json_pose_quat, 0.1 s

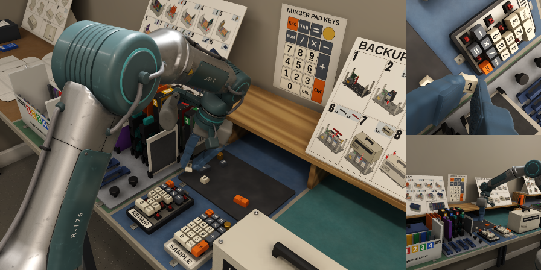R 520 271 96, -26 28 -93, -65 66 38, 12. Base. Camera 72 -344 699, 52 64 -57, 78 -63 0
{"arm": {"position": [0.520, 0.271, 0.096], "rotation": [0.067, 0.370, -0.909, -0.180], "gripper": 0.012}, "base": [0.000, 0.000, 0.000]}

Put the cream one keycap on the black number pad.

{"arm": {"position": [0.495, 0.273, 0.095], "rotation": [0.110, 0.561, -0.805, -0.159], "gripper": 0.008}}
